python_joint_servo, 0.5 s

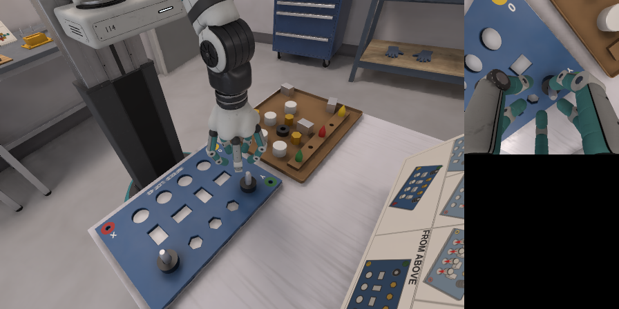R joints 6 47 100 -1 33 4, 600 -54 115, 0 -1 -100, 99 -16 0, 46, tips 0 -31 147, 29 -9 146, 18 25 147, -18 25 147, -29 -9 146. Torso joints 807. Camera 874 -326 513, -51 48 -71, 74 67 -8
arm.servo_j([0.098, 0.825, 1.737, -0.013, 0.573, 0.072])
arm.gripper.move(0.046)
arm.move_thumb(0.000, -0.031, 0.147)
arm.move_index(0.029, -0.009, 0.146)
arm.move_middle(0.018, 0.025, 0.147)
arm.move_ring(-0.018, 0.025, 0.147)
arm.move_little(-0.029, -0.009, 0.146)
torso.move(0.807)

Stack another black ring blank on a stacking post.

arm.servo_j([-0.128, 0.813, 1.776, 0.001, 0.553, 0.472])
arm.move_index(0.029, -0.009, 0.147)
arm.move_middle(0.018, 0.025, 0.146)
arm.move_ring(-0.018, 0.025, 0.146)
